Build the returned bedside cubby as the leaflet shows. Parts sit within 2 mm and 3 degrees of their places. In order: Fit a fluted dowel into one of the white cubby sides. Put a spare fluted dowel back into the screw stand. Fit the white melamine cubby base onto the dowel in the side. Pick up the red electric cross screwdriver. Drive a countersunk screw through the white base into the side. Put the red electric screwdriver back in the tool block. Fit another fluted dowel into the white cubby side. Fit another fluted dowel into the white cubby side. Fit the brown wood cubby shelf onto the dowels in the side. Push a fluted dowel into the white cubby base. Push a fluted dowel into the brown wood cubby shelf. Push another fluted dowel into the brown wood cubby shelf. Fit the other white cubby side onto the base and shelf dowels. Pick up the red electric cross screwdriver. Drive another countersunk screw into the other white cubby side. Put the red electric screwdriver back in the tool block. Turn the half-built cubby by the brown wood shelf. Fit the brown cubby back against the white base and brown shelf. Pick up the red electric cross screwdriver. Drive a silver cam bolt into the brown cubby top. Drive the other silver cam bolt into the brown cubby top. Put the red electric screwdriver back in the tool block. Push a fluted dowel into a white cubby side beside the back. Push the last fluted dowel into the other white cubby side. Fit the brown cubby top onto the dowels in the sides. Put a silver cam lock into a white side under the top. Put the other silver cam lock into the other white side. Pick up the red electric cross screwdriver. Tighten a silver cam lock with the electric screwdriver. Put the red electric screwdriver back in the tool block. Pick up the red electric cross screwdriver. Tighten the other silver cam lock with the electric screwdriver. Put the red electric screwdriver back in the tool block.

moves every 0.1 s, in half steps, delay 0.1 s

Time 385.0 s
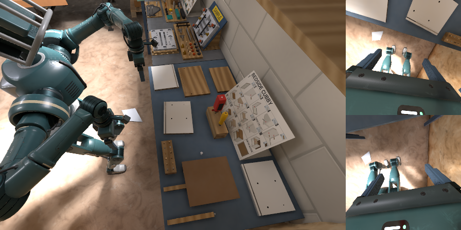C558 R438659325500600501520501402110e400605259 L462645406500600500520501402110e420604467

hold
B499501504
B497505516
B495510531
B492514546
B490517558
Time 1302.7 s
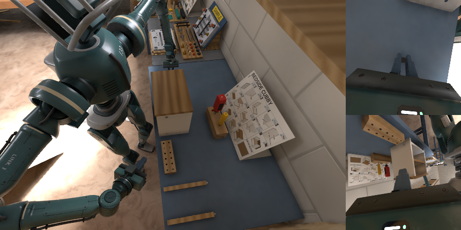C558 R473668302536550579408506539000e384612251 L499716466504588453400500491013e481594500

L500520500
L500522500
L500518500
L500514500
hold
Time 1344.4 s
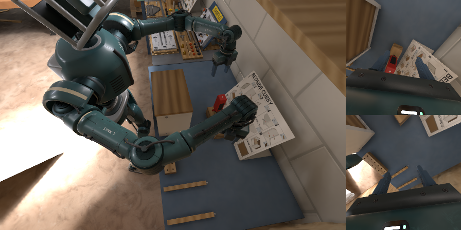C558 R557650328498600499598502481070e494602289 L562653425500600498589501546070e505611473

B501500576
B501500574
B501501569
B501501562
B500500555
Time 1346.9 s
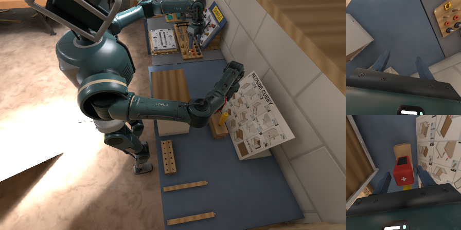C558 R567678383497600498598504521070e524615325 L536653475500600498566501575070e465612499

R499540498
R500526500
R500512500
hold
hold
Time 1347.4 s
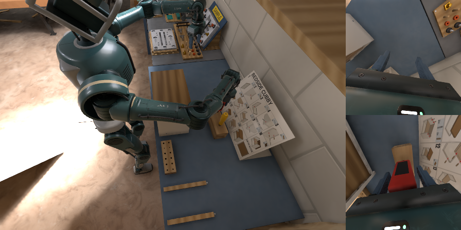C558 R567685383497600498598503521070e523618325 L536653475500600498566501575070e465611499

R500500500500500500460
R500500500500500500460
R500500500500500500460
R500500500500500500460
hold
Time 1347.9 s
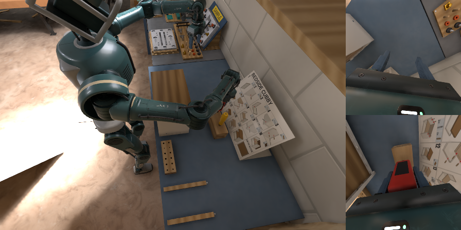C558 R567685383497600498598503521044e523618325 L536653475500600498566501575070e465611499

hold
hold
hold
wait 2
R497496499
R500484500
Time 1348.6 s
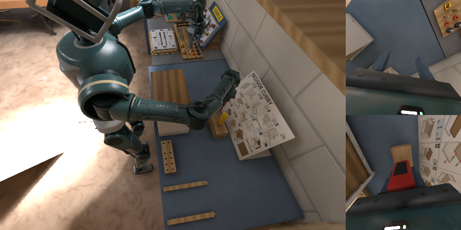C558 R567685383497600498598503521042e523618325 L536653475500600498566501575070e465611499

R500468500
R501450502
R501438502
R501428504
R503428503e500462500
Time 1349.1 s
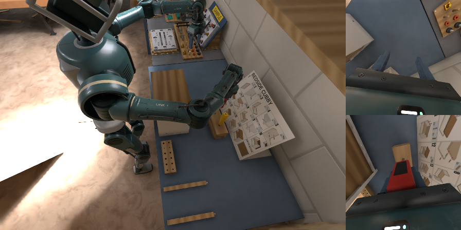C558 R567673383497600498598503521042e524613324 L536653475500600498566501575070e465611499

R503436501e501466504
R501446502e498470501
R499466503
R501480502
hold
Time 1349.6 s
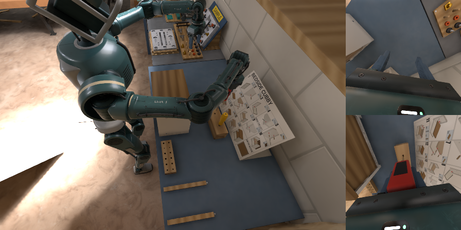C558 R567660384497600498598503521042e524606325 L536653475500600498566501575070e465612499

hold
hold
hold
B500500501
B500500510
R500498500500502500500 B499499527
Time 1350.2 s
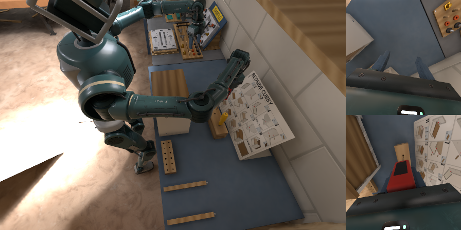C558 R568660386497600498597503523042e524606326 L534653477500600498564501577070e464612500

B499498545
B499498556
B499498559
B499498554
B499499541
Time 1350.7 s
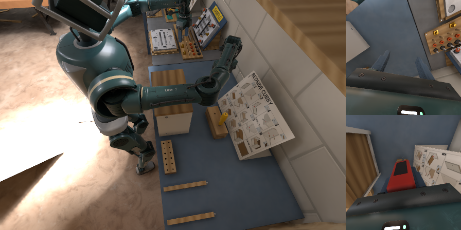C558 R564660413497600497592504540042e533606347 L515653496501600498549501587070e441612505

B499499523
hold
hold
hold
hold
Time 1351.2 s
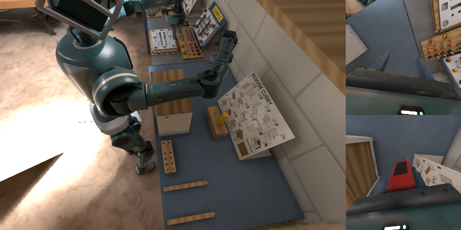C558 R563660418497600497590503543042e534606351 L510653499501600498545501589070e436612506

hold
hold
hold
R498498494
R492496486
R483494464
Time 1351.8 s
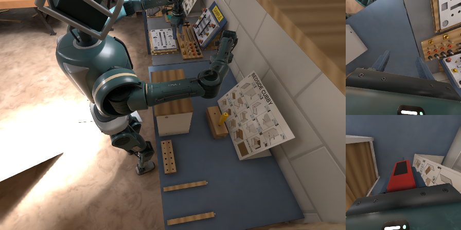C558 R562660417498600497590503544042e534606349 L510653500501600498545501589070e436612506

R474494441
R464492422
R457490409501500502500
R456490401
R456492399e479498392
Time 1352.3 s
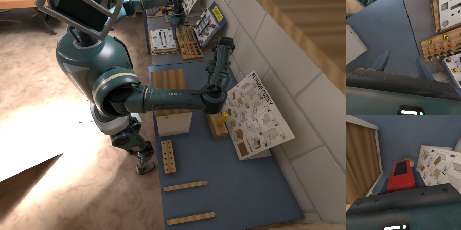C558 R554658398498600498590503544042e534607324 L510653499501600498545501589070e436612506

R462492399503500503500e470498391
R470492398506500504500e460504389
R483496397512500504500e447504388
R494500397517500504500
R504500395521502504500 L500498494500498500500
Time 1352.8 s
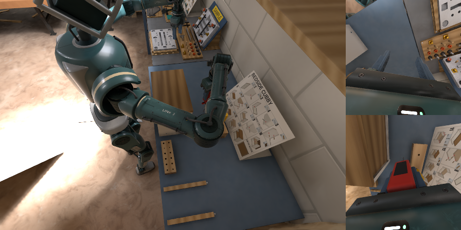C558 R547657371497600505590501544042e522608294 L510653499501600498545501589070e435612506

R508498396524502506500 L498496484501494502500
R508500396526500505500 L491498461500484504500
R508502400525500503500 L486496439498474505460
R501502411527502502500 L484494416497466508460
R494504421529502503500e453502467 L480494400496460510460e516484491
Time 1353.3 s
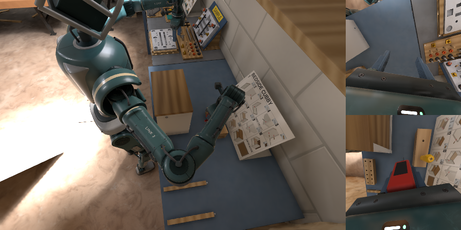C558 R549657343493596528590494542042e499610272 L508652489498600497532503595070e437612505

R487506434532502505500e427504462 L478494390494456513500e522482489
R480508445536502505500e429506468 L478492390494454513500e526492485
R476508451536502505500 L478492390496454512500e526488483
R475508454536502505500 L478492390496454510460e529474480
R475510454536502505500 L479494388496454510460e532480477
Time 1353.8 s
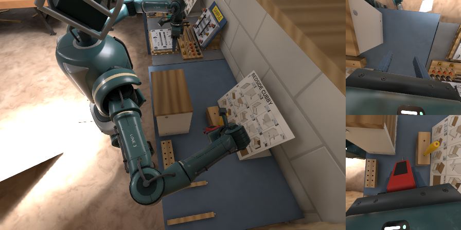C558 R545659327489582556592486538042e481611264 L502650460490599491490508599047e444607501

R475510454537502507500 L479492388496454512460e535492473
R473508455537500507500 L480492390494454513467e541496467
R468508457536500505500 L481492392496456510500e540496465
R457508461538502504500 L480492390496454510500e539494463
R442508469539502506500 L480490390496454510500e539490458
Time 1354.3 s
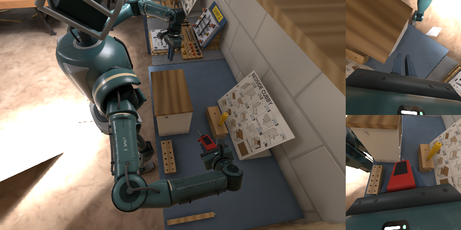C558 R537662315487557581593479530042e470615262 L497648430486598483450508586002e454605492

R428512475537502507500 L480492390496454512500
R416512479536502505500 L482492389496454512500
R412512483536500505500e432540503 L482492391496456510500
R408512485537500507500 L482492395496456510500
R414512489536500505500 L483494410495462509500
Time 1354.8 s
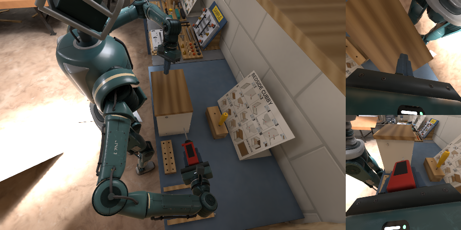C558 R517665308486524596595475520042e454623262 L492646400485595474418503558000e465602478

R422510492532500505500 L488496427497470508500
R442506500523500504500 L493496455498482505500
R461504505516500502500 L497498477499490503500
R480502508
R491500506503500501500 L499500498
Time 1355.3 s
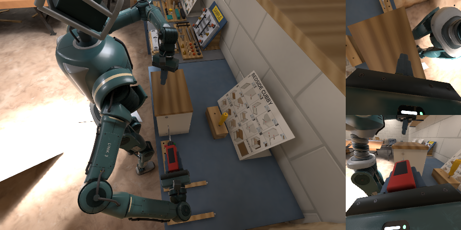C558 R500668307487501599596474513042e444628264 L490645385486594469408499540000e468600472

R497500503
hold
hold
R501498502 L501508504
R502496506 L502518506
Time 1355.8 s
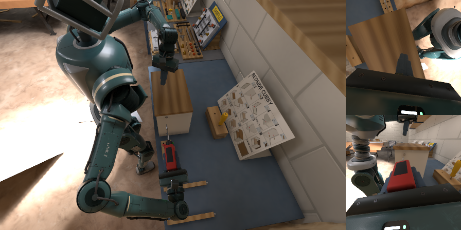C558 R500668308487501599596474513042e444628264 L490646386486594469408500540000e468600472

R503494514502498499500 L503532507497500499500
R504494520 L506544510
R501496525 L506544510
R500496526 L503536507
R497498525 L499530503
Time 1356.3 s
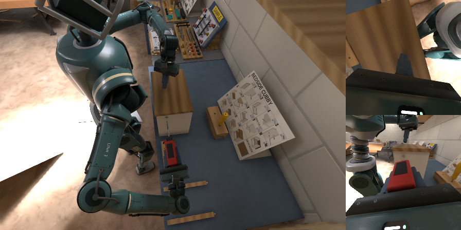C558 R500667313486500599596474514042e444629264 L491655388486594468408500540000e467606474

R497498520 L500524500
R499498513 L500520500
R500500506 L500522500
L503524501
R502500499
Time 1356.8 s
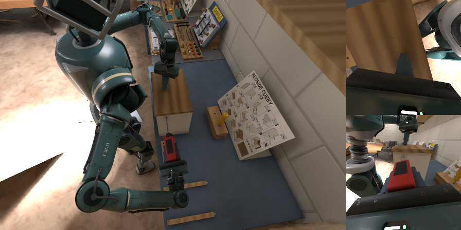C558 R500667317486500599596474514042e443629264 L491657388487594467408501540000e467607475

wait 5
R504498500
hold
hold
hold
R504500500
R504502500
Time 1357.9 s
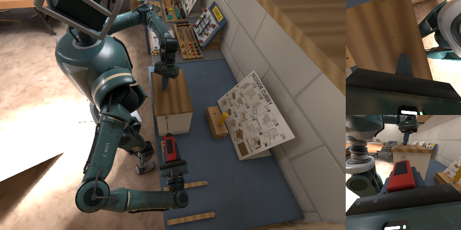C558 R500667317486500599596474514042e443629264 L491657388487594467408501540000e467607475

hold
hold
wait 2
R503502501
hold
R502500499
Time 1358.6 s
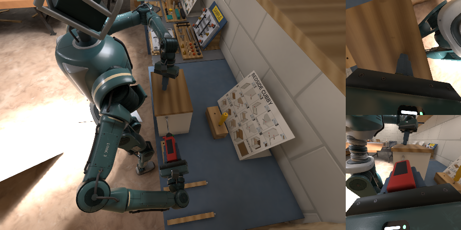C558 R500667317486500599596474514042e444629264 L491657388487594467408501540000e467607475

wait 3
R501500504
R502500506
R501500508
R500500511
R500500511
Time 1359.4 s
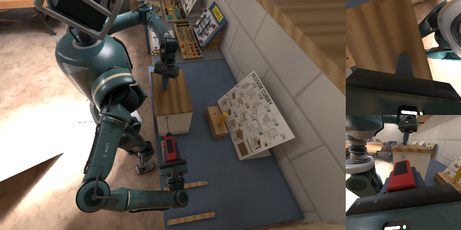C558 R500667317486500599596474513042e443629264 L491657388487594467408501540000e467607475

R501500513 L502524499
R500500515
R500500515
hold
R501498514498498501500
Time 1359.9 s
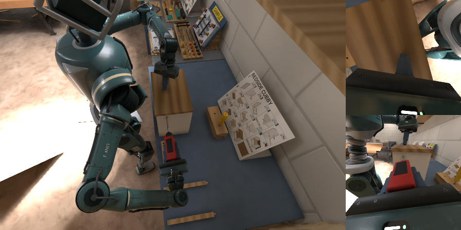C558 R500668318486499599596474513042e443630264 L491657388487594468408501540000e467607474

hold
hold
hold
hold
hold
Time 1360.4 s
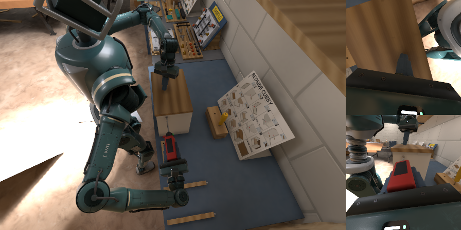C558 R500667318486500599595473514042e443630264 L491657388487594468408501540000e467607474

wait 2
R499500513
R500500511
R501500504
R502500495
R504500479e509492496
R507500463e511490496
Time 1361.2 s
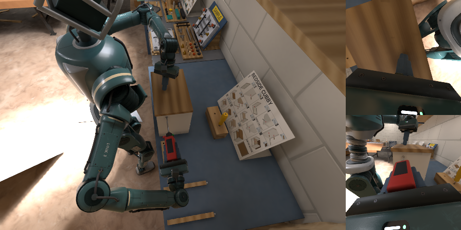C558 R500667316486500599596474514042e444629264 L491657388487594467408501540000e467607474

R508500460
R506500467
R505500481
hold
hold
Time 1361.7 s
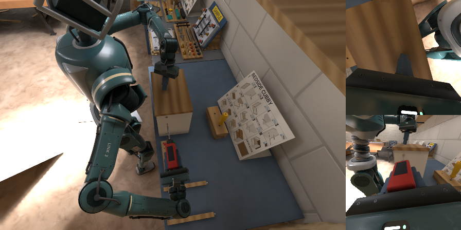C558 R501667309485500599596474514042e446628263 L491657388487594467408501540000e467607474

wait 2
R508500499498500501500 L501518502
R518498497496500500500 L501506502
R539496495489502500500 L501482502
R558492494483502500500e533500496 L501456504
R572488497476502499500e542504496 L498440518
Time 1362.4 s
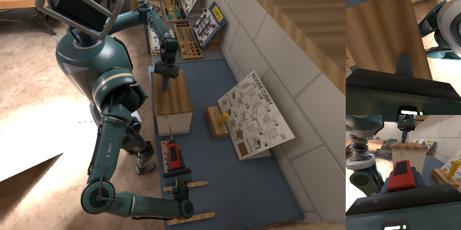C558 R507667308486506599596475515042e450628263 L491655388486594468408500540000e467605474

R581488502470504499500 L496444538
R582488511465504499500 L494458567
R576486517465504499500 L493472591
R573486521462504498500 L492480604
R566486521462504498500 L491484607
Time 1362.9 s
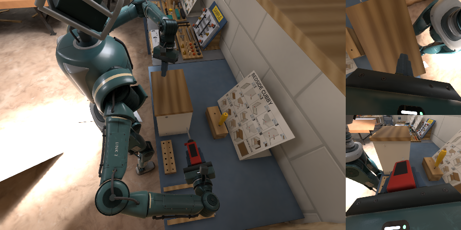C558 R530663311489540591596480520042e463622261 L490642407487594468408501540000e457601488

R559486524462504498500 L492486609500500500500
R550488529463504500500 L492486609
R538488536463504500500 L492486609
R530490542462504498500 L493486606
R524490544464504497500 L493488595
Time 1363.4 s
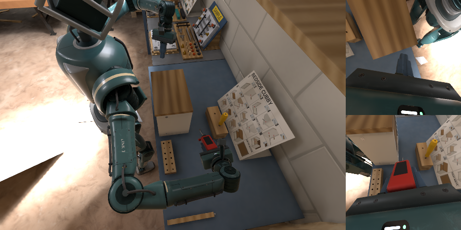C558 R542661320493569572596486523042e474615262 L487638437487594468408501540000e439602503

R522490545465504499500 L495490579
R521488543463504500500 L497494551
R521488543462504498500 L499496524
R520488546462504498500 L499498509
R520488550465504499500
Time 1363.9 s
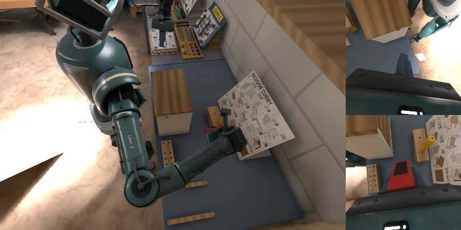C558 R547658331497588547597492523042e488611266 L486636449487594468408501540000e432603507

R514490561468504500500
R507492572470504499500
R500494586471502498500
R495496597474502500500
R493498602476502499500
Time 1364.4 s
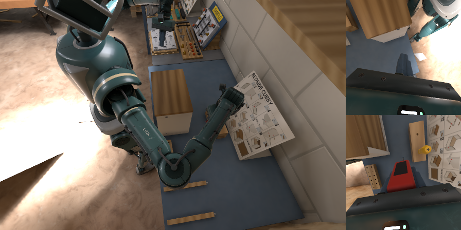C558 R549657351498598519598497522042e511610281 L486636449487594468408500540000e432603507

R495498601478502498500
R507498594480502499500e576488603
R523502584482502498500e562486602
R547508565488502498500e546492589
R569512548493502499500e531498574 Le500508500
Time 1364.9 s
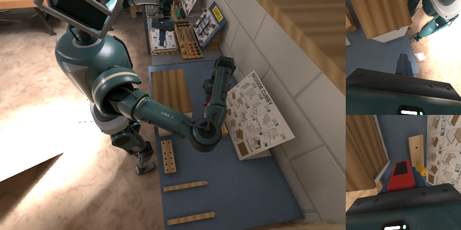C558 R554658378499600498598501520042e529608308 L486636449487594468408500540000e432602507

R573514531e520498556 L500500500
R565512522 L500500500
R543506511
R523506504
hold
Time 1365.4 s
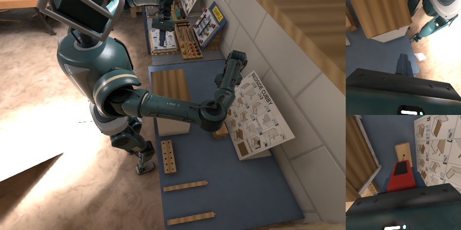C558 R567661383499600497598501519042e533608318 L487636449487594468408500540000e433603507

R502500499
hold
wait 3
R497498499
hold
hold
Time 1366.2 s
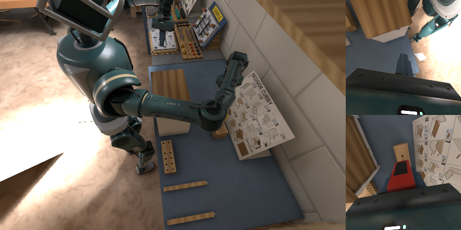C558 R567662383499600497598501519042e533608318 L486637449487594468408500540000e433604507

hold
R498500501
hold
R496504500500498500500
R496508500
R496512500
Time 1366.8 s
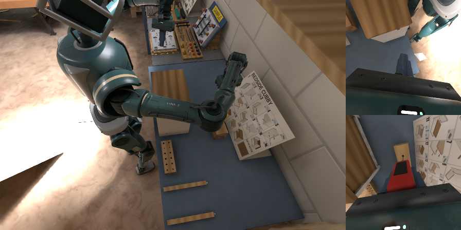C558 R567663383499600497598501520042e533609318 L486636449487594468408500540000e432604507

R497514499
R497520499
R497522499
R499520498
R500516500
